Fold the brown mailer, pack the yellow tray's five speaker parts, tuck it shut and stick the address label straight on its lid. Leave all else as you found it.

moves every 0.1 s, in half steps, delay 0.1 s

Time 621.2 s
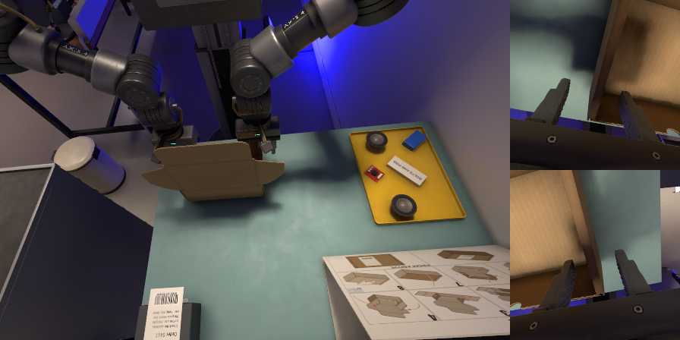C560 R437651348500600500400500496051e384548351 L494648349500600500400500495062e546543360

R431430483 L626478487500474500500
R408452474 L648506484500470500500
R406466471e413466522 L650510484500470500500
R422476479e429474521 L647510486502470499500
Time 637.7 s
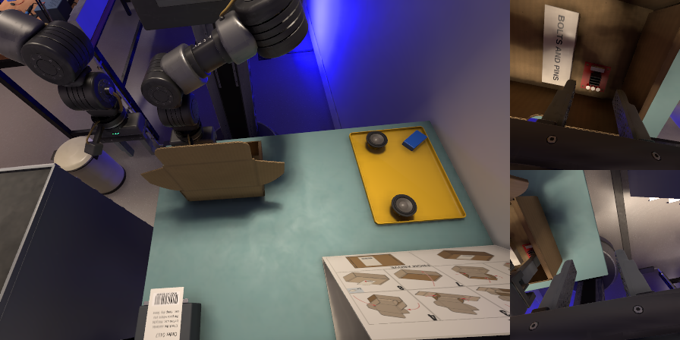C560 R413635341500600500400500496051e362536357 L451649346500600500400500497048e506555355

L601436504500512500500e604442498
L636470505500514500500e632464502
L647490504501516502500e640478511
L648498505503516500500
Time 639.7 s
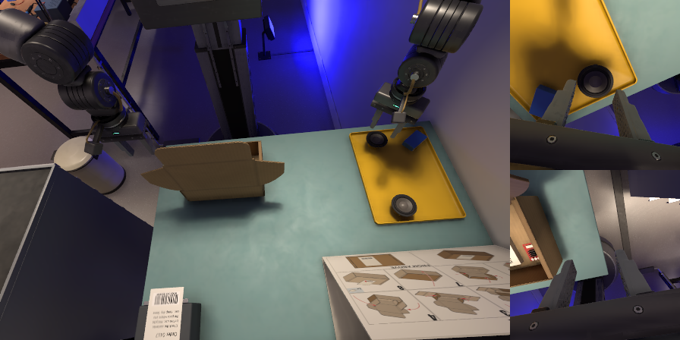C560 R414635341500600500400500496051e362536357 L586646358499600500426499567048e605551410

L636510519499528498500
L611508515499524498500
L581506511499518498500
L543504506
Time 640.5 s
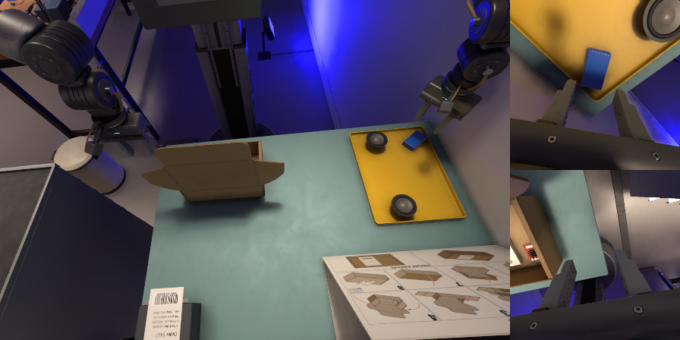C560 R413635341500600500400500496051e362536357 L611648362500600500438500579048e608553418

hold
hold
L499498498
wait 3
L501522502500500500503
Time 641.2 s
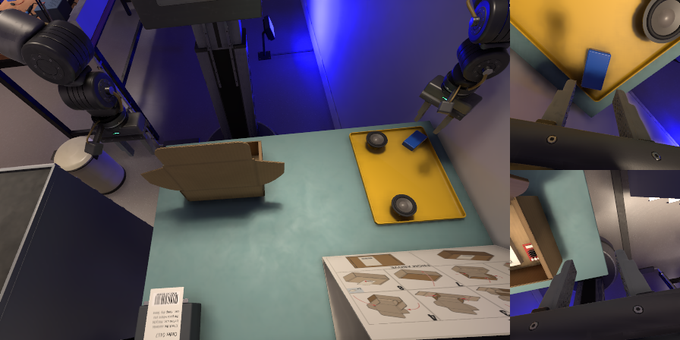C560 R413635341500600500400500496051e362536357 L611648362500600500438500579048e608553417

L501546502e496530491
L502570503e496540488
L501578502
L501570502
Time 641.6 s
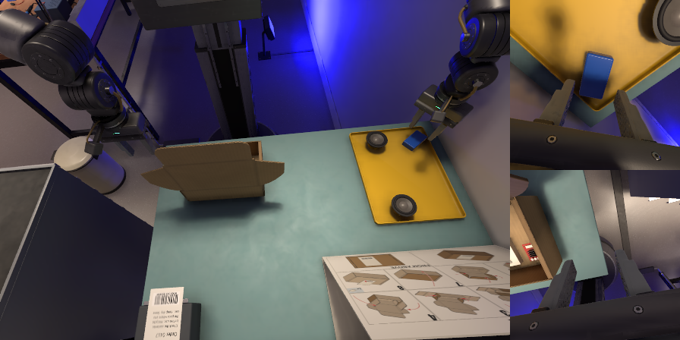C560 R414634341500600500400500496051e362536357 L611659362500600500439500579051e607559415

L501552502
L500526500
hold
hold
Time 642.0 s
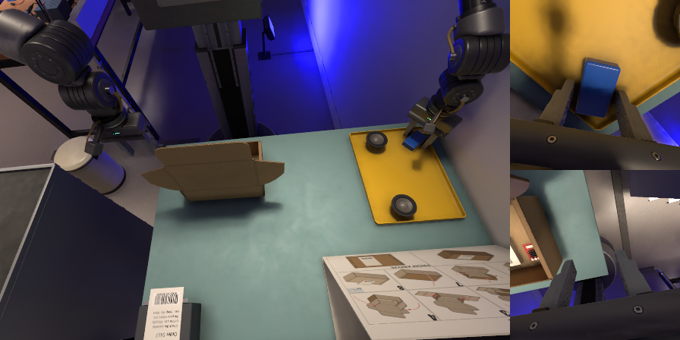C560 R413634341500600500400500496051e362536357 L611667362500600500438500579051e606562413

hold
hold
L500500500500500500460
L500500500500500500460
L498500501500500500460
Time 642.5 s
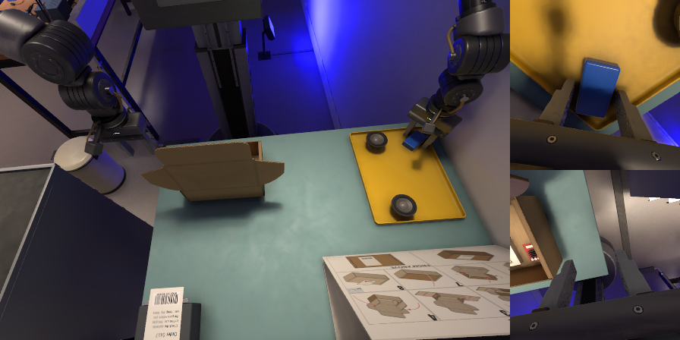C560 R413635341500600500400500496051e362536357 L611667362500600500438500579045e606562413

L498500501500500500460
L500500500500500500490
L500500500500500500490
L500494500500500500490
L500468500
L494438499500498500500
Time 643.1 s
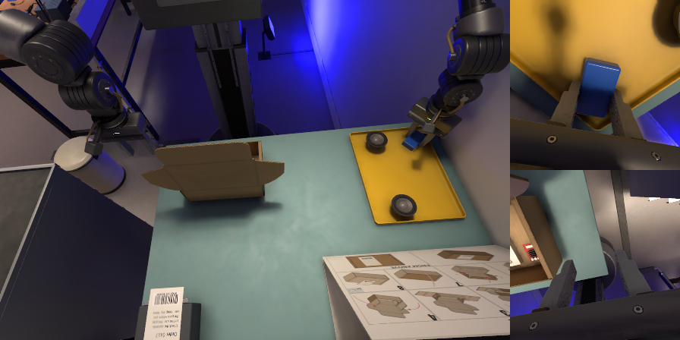C560 R414635341500600500400500496051e362536357 L611666362500600500438500579037e606562414

L462416495500492500500
L423418491502484499500
L385438483502476499500
L365464478500472500500
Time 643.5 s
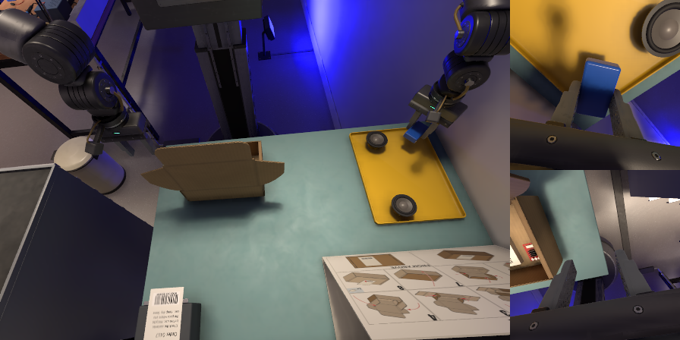C560 R414634342500600500400500496051e362536357 L602651361500600500433500574037e607556415

L352480475501468502500e477488443
L351486476501468502500e466486428
L350486479501468502500e457484418
L351484480500468500500
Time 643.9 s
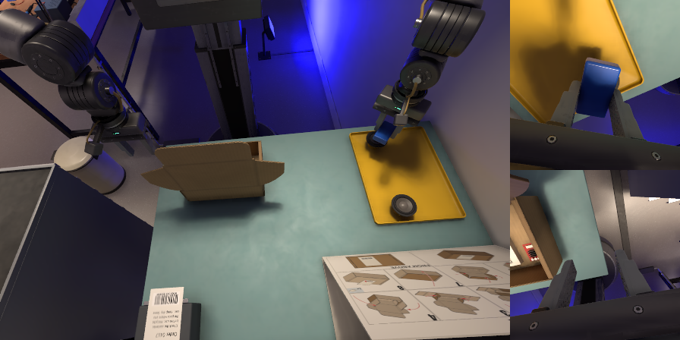C560 R414635341500600500400500496051e362537357 L574647356500600500419500558037e601554402

L350482479500468500500
L351484480501470502500e425484404
L350484479501468502500e413474402
L353484479501468502500e404476406
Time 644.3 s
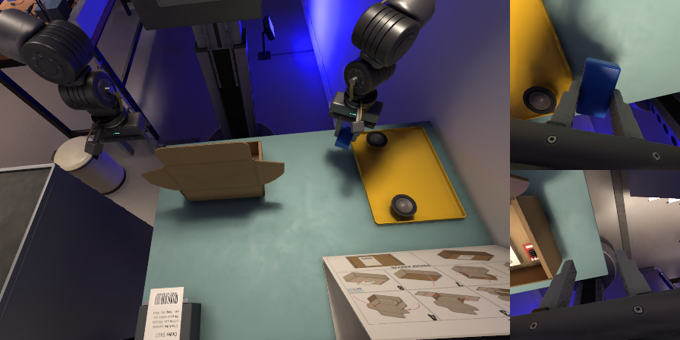C560 R414635341500600500400500496051e362537357 L545644353500600500408500540037e587551384

L352484478498468501500e392482410
L351486480498468501500e382474417
L351488483500470500500e374478423
L353492489500472500500e372488434
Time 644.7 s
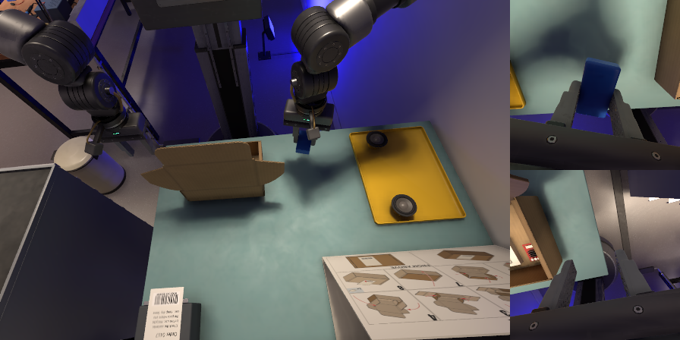C560 R414635341500600500400500496051e362536357 L516641348500600500402500519037e564546367

L351498490500472500500e374504443
L357508496500474500500e369514453
L383538497500480503500e392536466
L417576500498486501500e419560476
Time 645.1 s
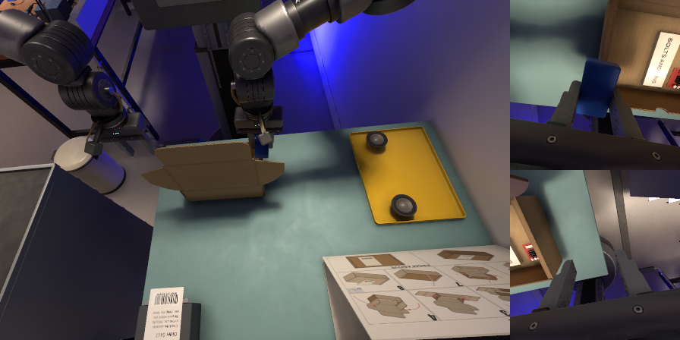C560 R413635341500600500400500496051e362537357 L488642347501600501400501502037e539549357

L457598498e451578486
L486606498e475582496
L502588499e497574502
L506564501498500501500
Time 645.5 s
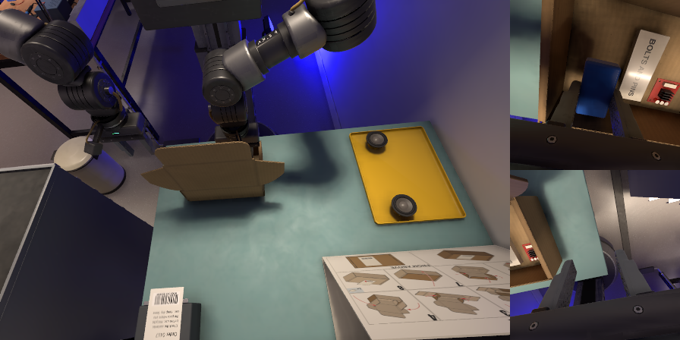C560 R413634341500600500400500496051e362536357 L479661347500600500400500497037e532564356

L503532500
L503512500
hold
L503500500
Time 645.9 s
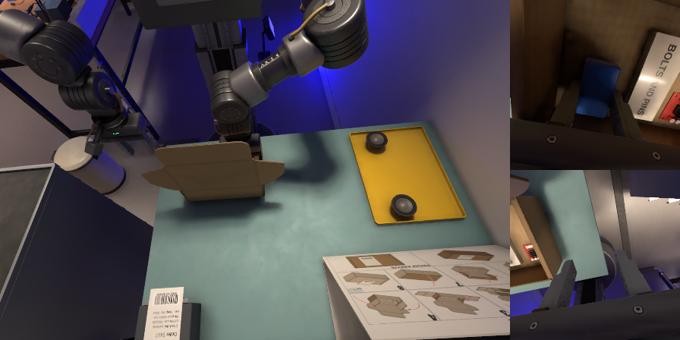C560 R413635341500600500400500496051e362536357 L480667347500600500400500497037e532568356

hold
hold
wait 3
L501500502500500500512
hold
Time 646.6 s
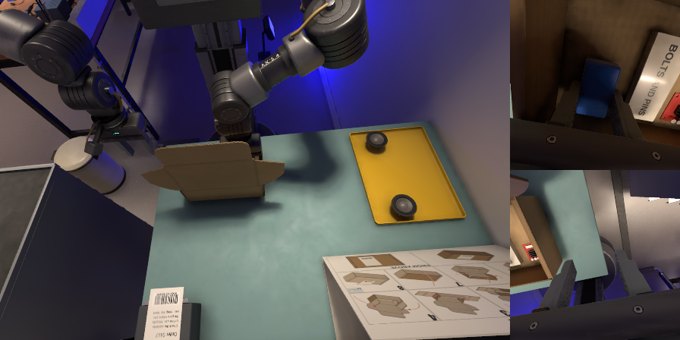C560 R413635341500600500400500496051e362536357 L480667347500600500400500497037e532568356

hold
hold
L500484500
L500458500
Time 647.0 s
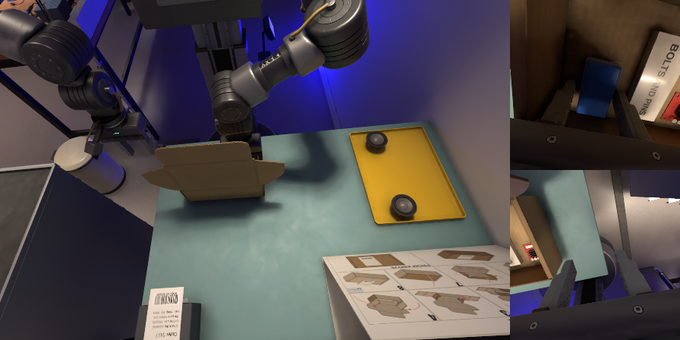C560 R413635341500600500400500496051e362536357 L480667347500600500400500497049e532568356

L500422500
L501392502e514420500
L524388500497498500500e525394507
L566408500494496499500e560404519
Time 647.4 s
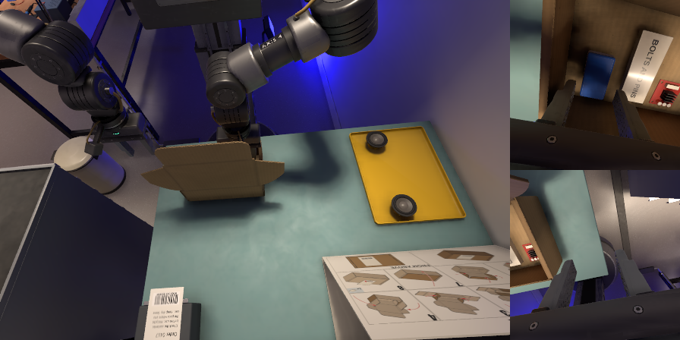C560 R413635341500600500400500496051e362537357 L480651347500600499400500497049e536553356

L606444501490494497500e590436530
L629474502489492498500
L637492493486492498500
L638496481486492498500
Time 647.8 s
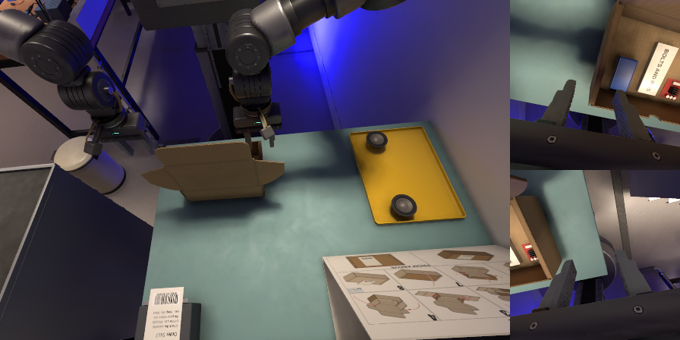C560 R413635342500600500400500496051e362537357 L501641347501600492400501492049e556545363

L631498464485490496500
L626498445483490497500
L623500435482490496500
L624500432482490496500
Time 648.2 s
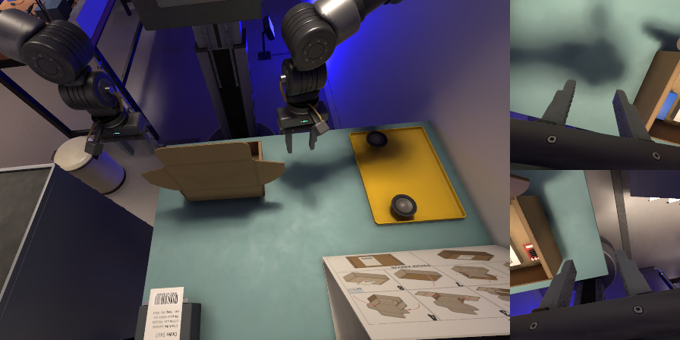C560 R413634342500600500400500496051e362537357 L526640339503598482401501486049e576546374

L624500432482490496500
L624498432483490497500
L624498432482490496500
L622498433480490497500
